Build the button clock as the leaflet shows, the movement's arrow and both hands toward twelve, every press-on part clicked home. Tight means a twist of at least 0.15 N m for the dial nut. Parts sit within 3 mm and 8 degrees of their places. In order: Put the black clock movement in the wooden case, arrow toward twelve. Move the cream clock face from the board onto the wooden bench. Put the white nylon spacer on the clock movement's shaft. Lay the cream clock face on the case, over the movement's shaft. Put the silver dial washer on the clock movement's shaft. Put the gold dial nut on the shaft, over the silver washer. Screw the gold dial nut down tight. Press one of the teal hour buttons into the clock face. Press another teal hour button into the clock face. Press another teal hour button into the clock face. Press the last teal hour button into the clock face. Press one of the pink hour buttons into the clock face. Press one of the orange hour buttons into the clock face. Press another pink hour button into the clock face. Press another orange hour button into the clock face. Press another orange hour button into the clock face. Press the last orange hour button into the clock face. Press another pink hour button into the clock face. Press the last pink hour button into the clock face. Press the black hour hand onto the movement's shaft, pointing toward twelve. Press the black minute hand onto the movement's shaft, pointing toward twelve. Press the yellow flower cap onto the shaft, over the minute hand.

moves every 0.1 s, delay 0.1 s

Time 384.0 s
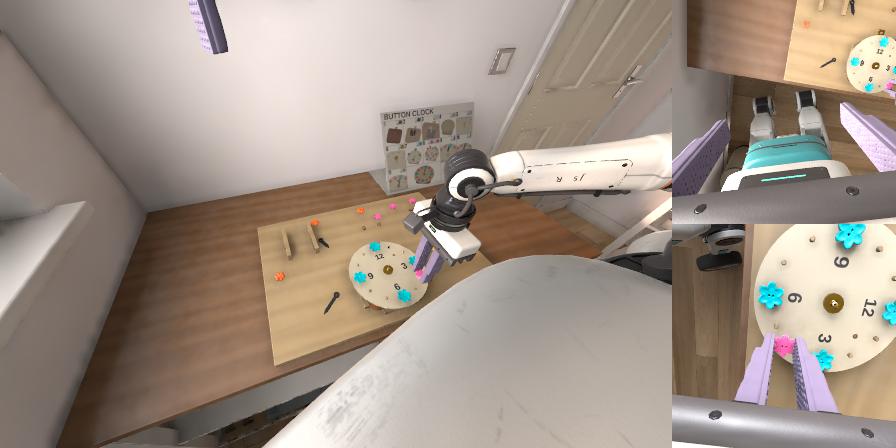C543 R548615321501600500469500595022e618528300 L465507287500600500579500561128e438472224

R499506497
hold
R500500500
hold
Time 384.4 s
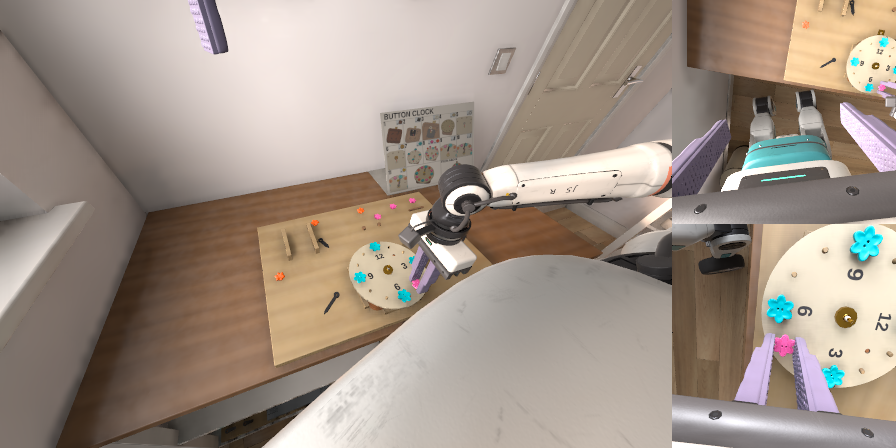C543 R547618319500600500468500595022e617529301 L465507287500600500579500561128e438471224

hold
R500502501
R501503501
R501504501
R500505500
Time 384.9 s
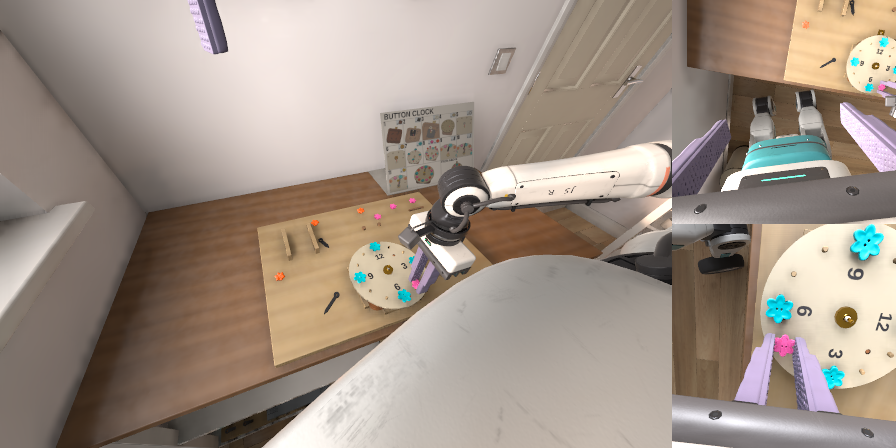C543 R547619319500600500468500595022e617529301 L465507287500600500579500561128e438471224

R500506500
R500507500
R500507500
R500506500
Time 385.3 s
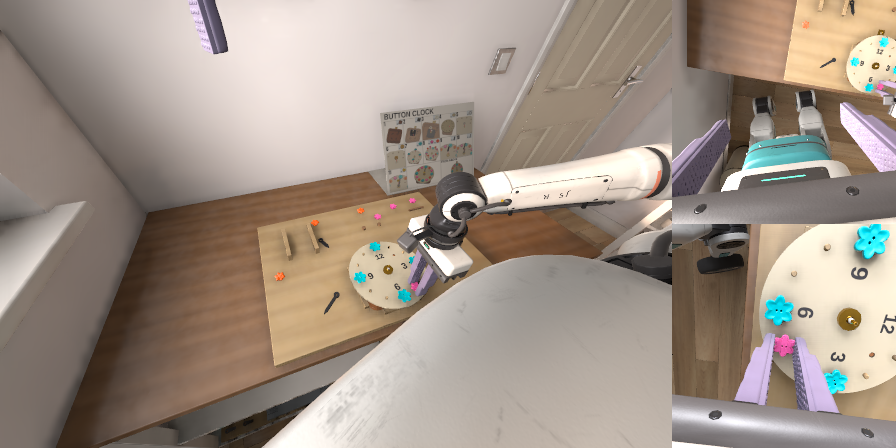C543 R547622319500600500468500595022e616530302 L465507287500600500579500561128e438471224

R500506500
R500505500
R500503500
R500500500
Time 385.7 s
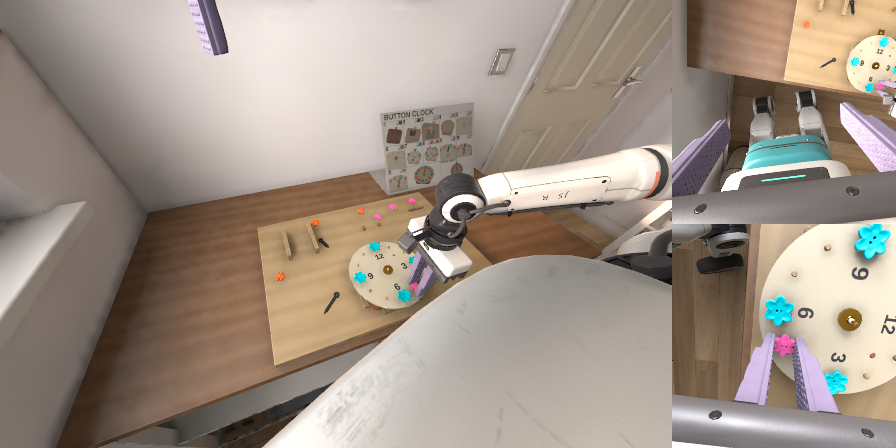C543 R547622319500600500468500595022e616530303 L465507287500600500579500561128e438472225

R500498500
R500497500
R500497500
hold
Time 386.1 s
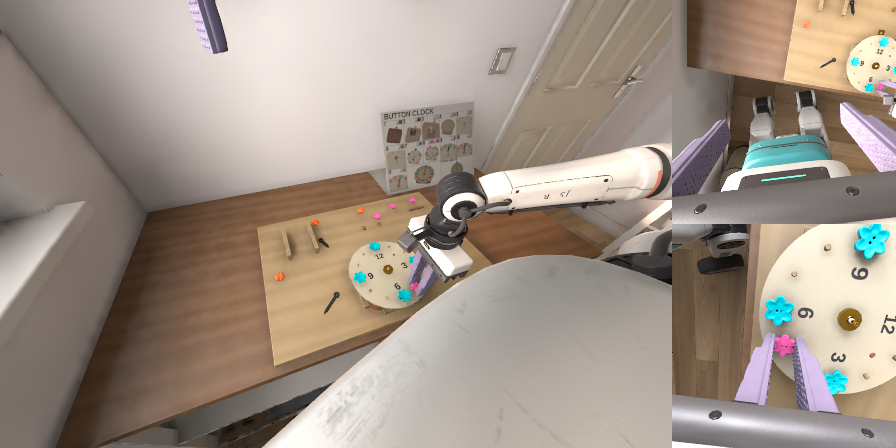C544 R548621319500600500470500595022e616529301 L465506288500600500580500560128e437471226

hold
R500500500
R500501500501500501510
R500501500501500500509
R500500500500500500500
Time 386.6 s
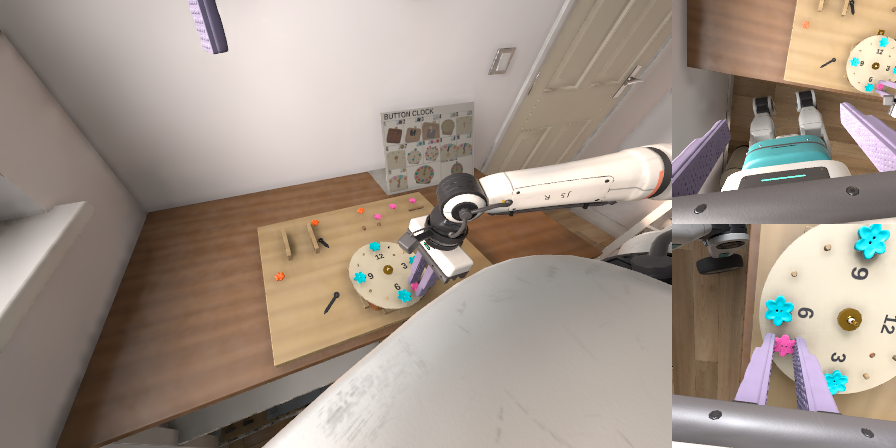C543 R547622319500600500468500595022e616529302 L465507287500600500579500561128e438471224

hold
hold
hold
R500499500
R500494500
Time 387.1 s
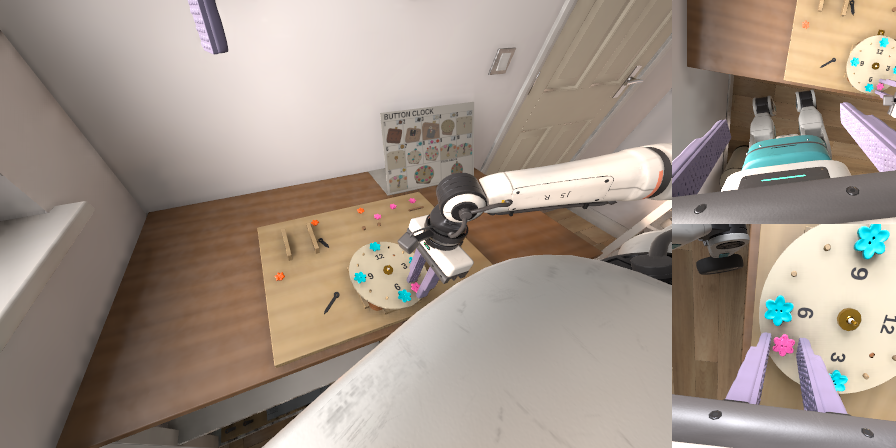C543 R547622319500600500468500595031e616530302 L465507287500600500579500561128e438471224

R503489502500498500500
R512488510500492500500
R521490520500485500504
R530494528500479500500
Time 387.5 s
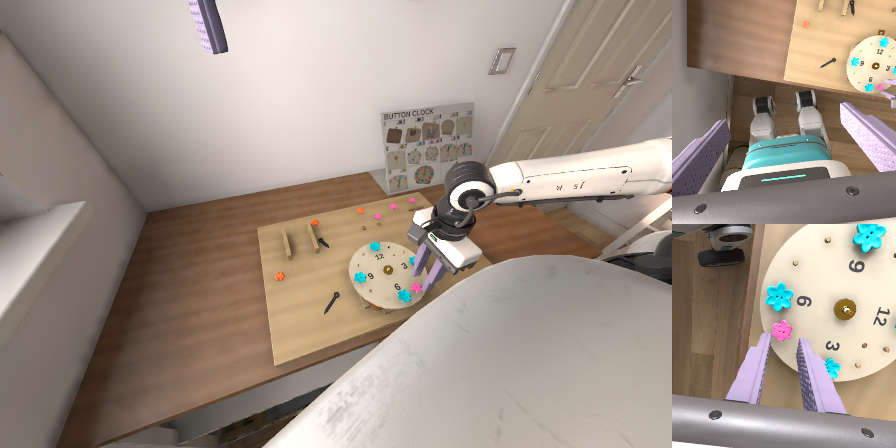C543 R551617322500600500460500592031e618527299 L465507287500600500579500561128e438471224

R536497533500475500500e506490483
R539500535500472500500e505495487
R539502535500472500500
R539503535500472499500
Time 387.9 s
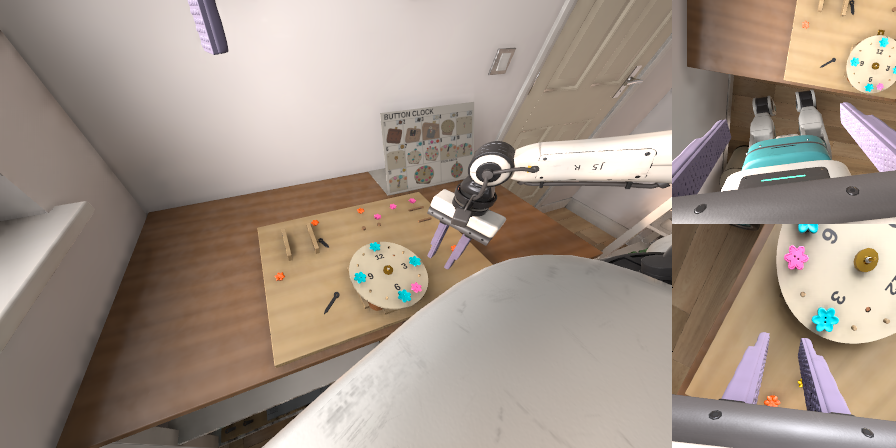C543 R567617337499600500428500570035e621522292 L465507287500600500579500561128e438471224

R539505535501472499500
R536507532501474499500
R532508528500478499500
R521509520500485500500
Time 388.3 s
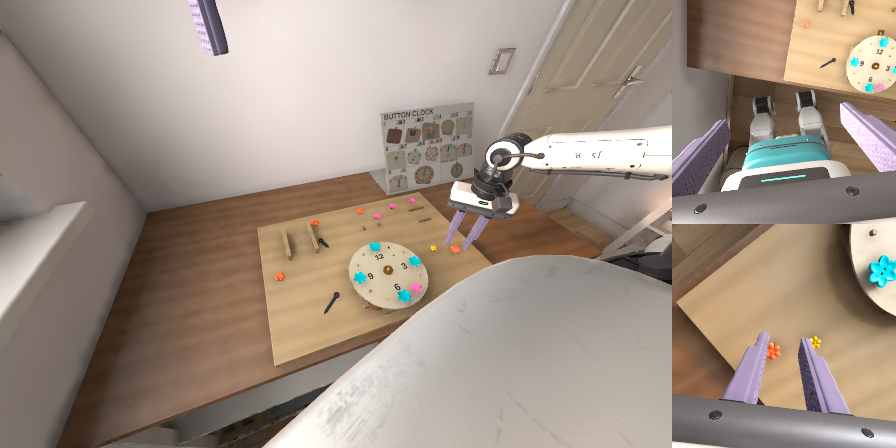C543 R583619352500600499407500536035e620523293 L465507287500600500579500561128e438471224

R510509510501492500500
R504506503
R501502501501499499500
R500500500
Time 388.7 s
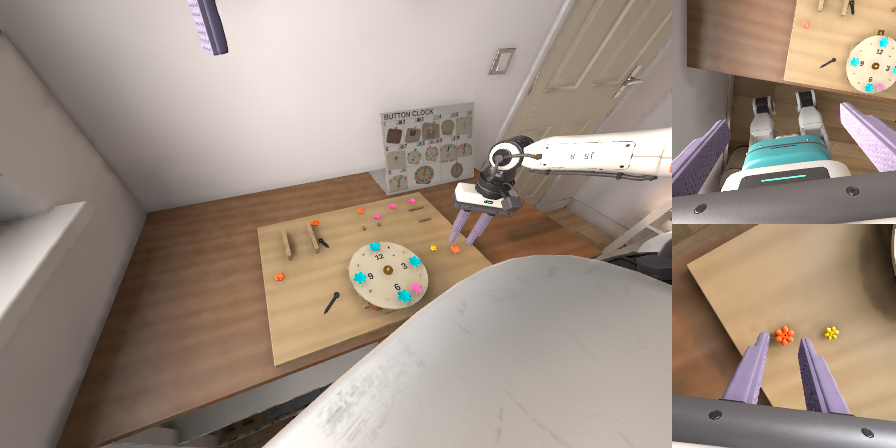C543 R588622356500600500403500526035e620524295 L465507287500600500579500561128e438471224

hold
hold
hold
R500505500500498500500
R499511500500496500500
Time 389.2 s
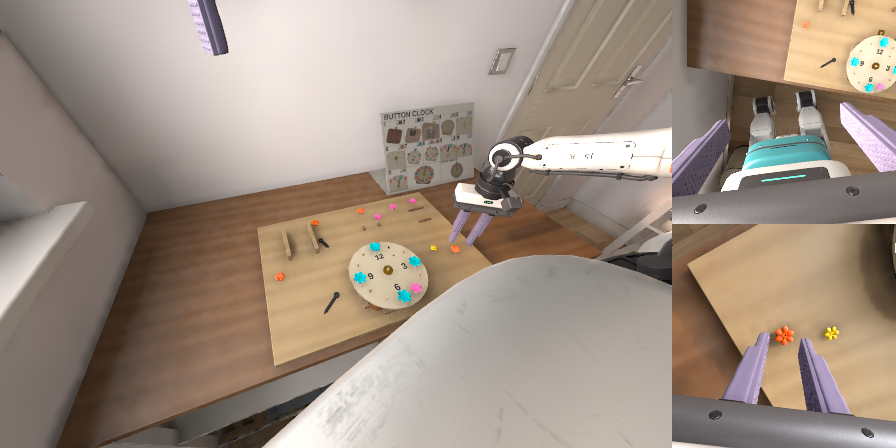C543 R588622356500600500403500525035e620524295 L465507287500600500579500561128e438471224

R499516500500494500500
R500517499500494500500
R500513500500496500500
R500508500
